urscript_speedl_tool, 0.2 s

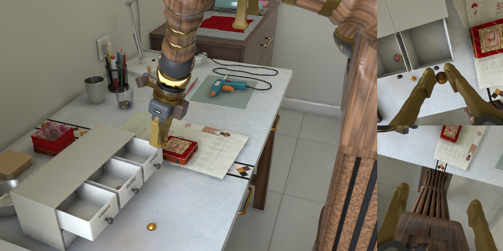R 125 221 806, 0 100 0, 37 0 93, 100. L -72 489 736, -22 97 10, 43 1 90, 16. Camera 647, 0 53 85, 100 0 0

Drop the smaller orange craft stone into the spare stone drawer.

speedl(in_tool([0.002, 0.000, 0.000, 0.00, 0.00, 0.00]), a=5) # right
rq_move(0) # right
speedl(in_tool([0.098, -0.031, 0.063, 0.03, -0.15, 0.00]), a=5) # left
rq_move(222) # left
